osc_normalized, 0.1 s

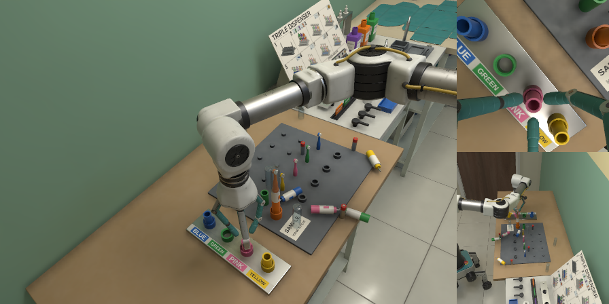R 601 -159 925, -2 0 -100, -99 13 2, 29, tips 0 -20 198, 18 11 199, -18 11 199. Base. Camera 452 269 1610, 25 -70 -67, -96 -24 -11

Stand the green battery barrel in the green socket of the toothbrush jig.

[0.040, -0.140, -0.008, -0.002, 0.029, -0.045, 0.63, 0.000, 0.000, 0.000, 0.000, 0.000, 0.000, 0.000, 0.000, 0.000, 0.000, 0.000, 0.000]
